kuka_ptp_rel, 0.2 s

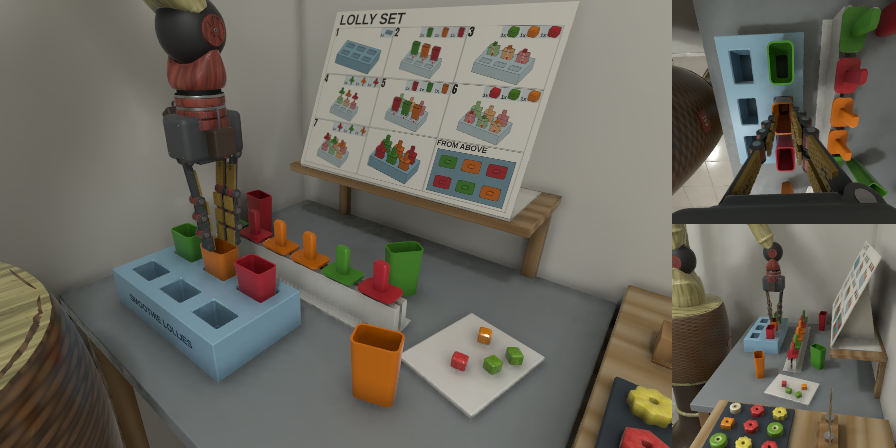R joints -3 -4 43 113 0 28 99, 422 23 126, 0 0 -100, 100 -9 0, 24. Torso joints 244. Camera 74 -431 394, 75 51 -42, 57 -82 1

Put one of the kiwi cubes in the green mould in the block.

PTP_REL {A1 1.37, A2 -1.02, A3 -1.19, A4 0.20, A5 -0.06, A6 2.06, A7 0.17}
GRIP(26.6)
